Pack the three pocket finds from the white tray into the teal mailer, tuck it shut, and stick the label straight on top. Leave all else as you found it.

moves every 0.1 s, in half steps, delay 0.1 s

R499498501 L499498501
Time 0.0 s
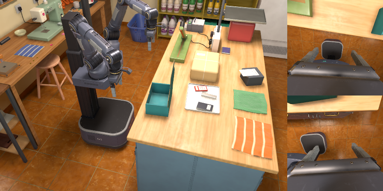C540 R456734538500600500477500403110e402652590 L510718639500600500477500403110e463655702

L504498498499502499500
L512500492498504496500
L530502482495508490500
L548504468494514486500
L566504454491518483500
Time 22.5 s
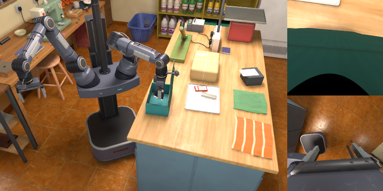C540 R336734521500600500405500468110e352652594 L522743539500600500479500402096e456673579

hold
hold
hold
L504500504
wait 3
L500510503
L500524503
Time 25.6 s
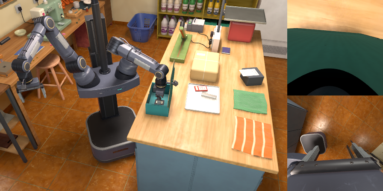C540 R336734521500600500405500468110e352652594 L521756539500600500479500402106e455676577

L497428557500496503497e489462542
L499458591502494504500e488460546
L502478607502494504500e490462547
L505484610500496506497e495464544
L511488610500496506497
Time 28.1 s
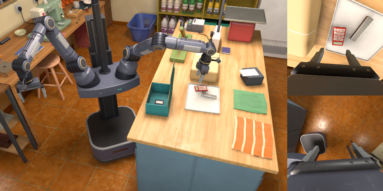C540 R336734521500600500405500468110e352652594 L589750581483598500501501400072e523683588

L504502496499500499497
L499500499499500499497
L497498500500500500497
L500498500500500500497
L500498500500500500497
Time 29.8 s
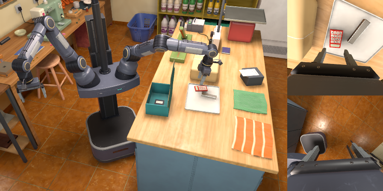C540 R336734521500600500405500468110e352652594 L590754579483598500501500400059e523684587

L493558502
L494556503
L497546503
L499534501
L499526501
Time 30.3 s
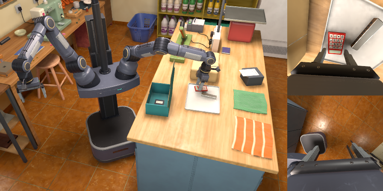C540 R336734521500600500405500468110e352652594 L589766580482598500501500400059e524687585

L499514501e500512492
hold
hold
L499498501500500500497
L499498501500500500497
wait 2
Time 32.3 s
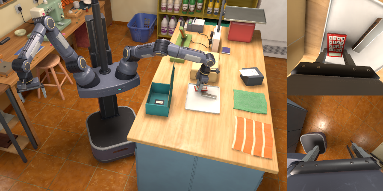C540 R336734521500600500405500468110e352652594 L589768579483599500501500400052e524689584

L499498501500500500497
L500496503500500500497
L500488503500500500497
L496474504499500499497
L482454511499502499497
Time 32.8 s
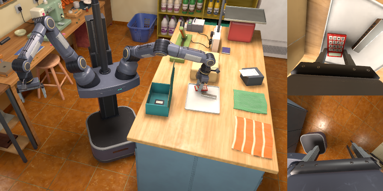C540 R336734521500600500405500468110e352652594 L589767580483598500502500400052e524689584

L466442523499504499497
L444440538500504497497
L426446546500504497497e426426516
L415452549500506497497e418426522
L412456550500506497497e414430532
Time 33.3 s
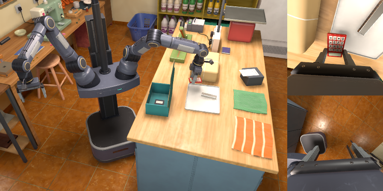C540 R336734521500600500405500468110e352652594 L576754587485599500499500400052e513675588

L409458550501506496497e411434541
L409460547501506496497e407440543
L404462540501506496497e403448541
L402464533500504497497e398462537
L400466520500504497497e391476528
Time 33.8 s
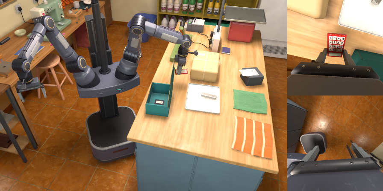C540 R336734521500600500405500468110e352652594 L553744598489599500493499400052e489658598

L398470508500506497497e383490516
L403478482501506496497e387504503
L409484458501506496497e394514495
L422492432501506496497
L441500416500504497497
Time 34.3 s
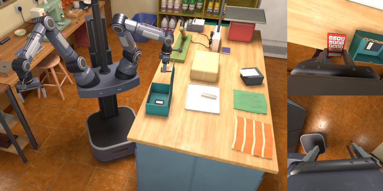C540 R336734521500600500405500468110e352652593 L527738592494600501488500401052e457657601

L457506404500504497497
L470508400498506496497
L477510395498506496497e483528465
L482510397497504497500e491530459
L484512393497506497500e495534455
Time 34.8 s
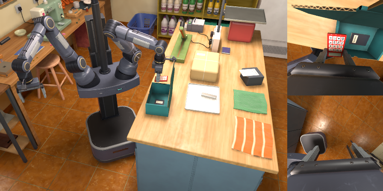C540 R336735521500600500405500468110e352652594 L519740569496600501484501401052e450662595

L486512396498506496500
L490510401498506496500
L493508413498504496500
L496506437
L498504463499502499500
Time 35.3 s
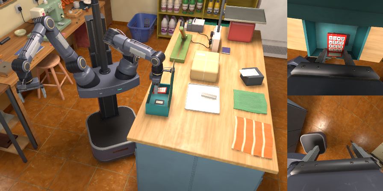C540 R336734521500600500405500468110e352652594 L516743544500600501480501402052e450671585

L499500483
hold
L501498501
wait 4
L504498504
hold
hold
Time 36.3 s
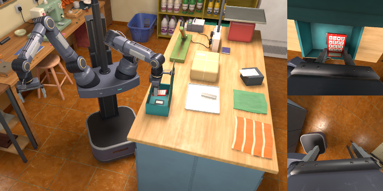C540 R336734521500600500405500468110e352652594 L515743540500600500479500402052e451672583

hold
hold
Le513480515
Le533460532
Le547450543
Le552452544
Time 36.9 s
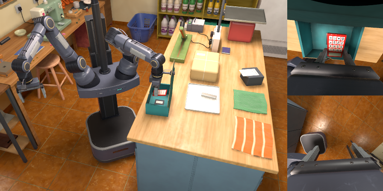C540 R336735521500600500405500468110e352652594 L516743540500600500479500402052e456666588

Le556456543
Le557462541
Le559468540
Le554476533
hold
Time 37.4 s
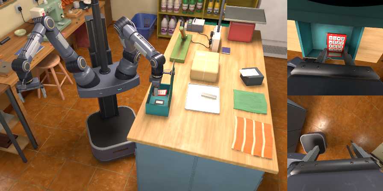C540 R336734521500600500405500468110e352652594 L516743540500600500479500402052e468658596

hold
hold
L500510503500500500497
L500522503500500500497
L500546503
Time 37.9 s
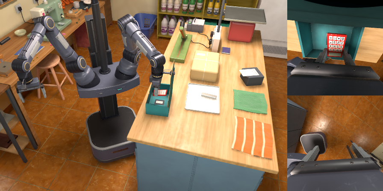C540 R336734521500600500405500468110e352652594 L516744540500600500479500402052e472656599

L501562501500500500497
L503570503
L501564501
L501550501
L501534501
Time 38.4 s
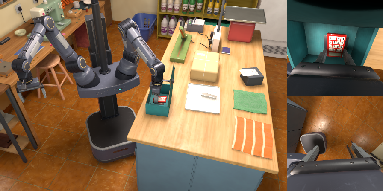C540 R336734521500600500405500468110e352652594 L516759540500600501479501402052e473660592

L501526501
L502520504499498501510
L502512504
L500504503500500500500
hold
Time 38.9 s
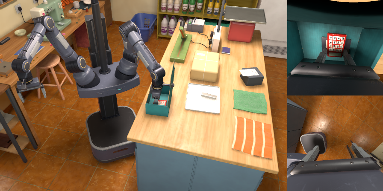C540 R336734521500600500405500468110e352652594 L516765540499600500480500402060e474662589

hold
hold
L500486503
L501468501
L501438501
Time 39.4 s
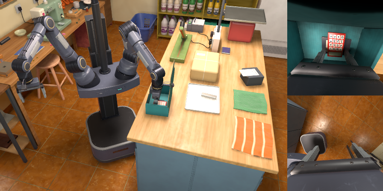C540 R336734521500600500405500468110e352652594 L516764540500600500479500402062e474662589

L502416507499500499497
L507412528
L517424556499502499500
L527450584501504499500e509466576
L535468602500504497500e515468584
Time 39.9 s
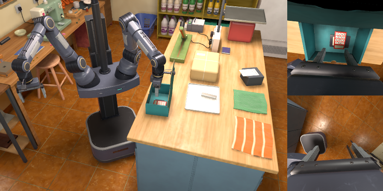C540 R336735521500600500405500468110e352652594 L518746547501600499478499402059e474654602

L537482612500504497497e521470592
L538486610500504497500e529474596
L541490613500504497497e532482599
L545490608500506497500e526490594
L549492607500506497497e511494575
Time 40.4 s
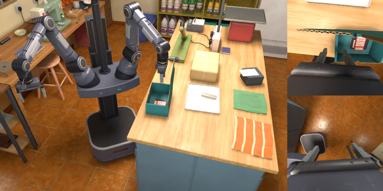C540 R336734521500600500405500468110e352652594 L528741575503600498475499403053e480647626

L556492602e494496546
L570492596501504496500e497498524
L582494580501504496500e519502515
L597498548501504496500e563508522
L605504515500504497500e613522546
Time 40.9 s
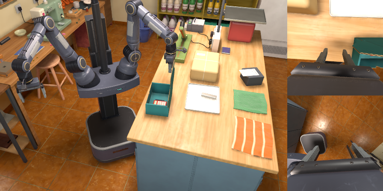C540 R336734521500600500405500468110e352652593 L544740598505600498471499404050e483647639

L604508484500504497500e652546573
L596510463498504496500
L591512445498504496500
L590514433498504496500
L587518428500504494500
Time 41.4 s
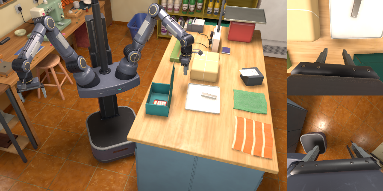C540 R336734521500600500405500468110e352652594 L570742590507600497467499406050e519660653

L584520425500504494500e592574449
L585520421498506496500e583580438
L585518421498506496500e577590433
L580518427498504496500e566594430
L573516431498504496500e550588427
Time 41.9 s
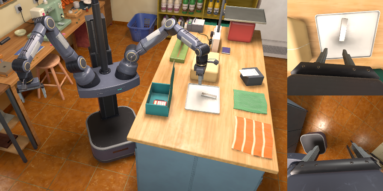C540 R336734521500600500405500468110e352652594 L592748570509600496463500407050e544682641

L557512446498504496500e531566436
L537506466
L519500482
L508498494
L503496500
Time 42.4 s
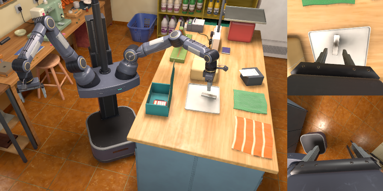C540 R336734521500600500405500468110e352652594 L603751560511599496461500408050e552697627

hold
hold
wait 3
L496498502
hold
hold
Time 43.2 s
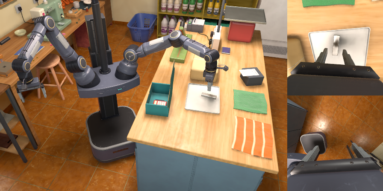C540 R336734521500600500405500468110e352652594 L603751560511599496461500408050e552697627

hold
L500510500
L500524500
L501544499
L503558497
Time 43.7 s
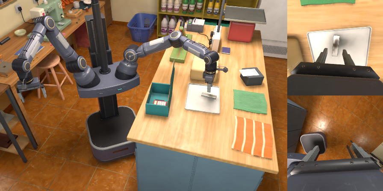C540 R336734521500600500405500468110e352652594 L603754560511599495461500408050e552698627

L503558497
L501546499
L500534500
L499528501
hold
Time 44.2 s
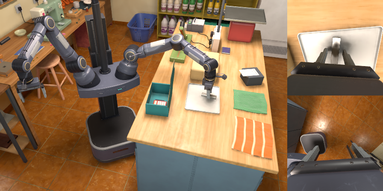C540 R336734521500600500405500468110e352652594 L604767559511599496461500408050e554704627

L497504500
hold
L499498501499500499497
L499496501500500500497
L499496501500500500500
L499498501
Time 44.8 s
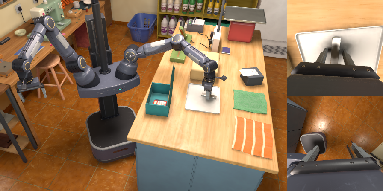C540 R336734521500600500405500468110e352652594 L603768559511599495461500408050e555704628

L499500501500500500497
L499498501
L499498501500500500497
hold
L499498501499500499497
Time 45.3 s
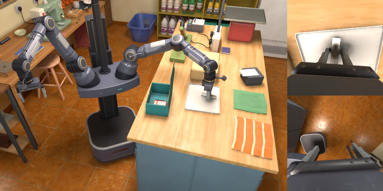C540 R336734521500600500405500468110e352652594 L603768559511599495461500408041e555705627

hold
L499498501500500500497
hold
L499498501500500500497
hold
